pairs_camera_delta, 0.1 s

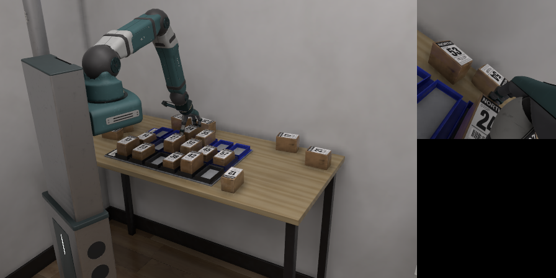R -87 -42 2039, -9 87 48, 58 -35 74, 95, tips 14 -13 123, 21 99 126, 4 96 125. Base. Camera 851, -3 -91 -40

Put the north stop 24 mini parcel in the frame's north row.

position x=+0 y=+13 z=+6 rotation rx=+0.1 ry=+0.0 rz=+0.0 grip=-15 thumb thumb_x=-1 thumb_y=+13 thumb_z=+3 index index_x=+0 index_y=-5 index_z=+2 middle middle_x=+1 middle_y=-11 middle_z=+0 | base forward=+0 left=+0 turn_left=+0.0
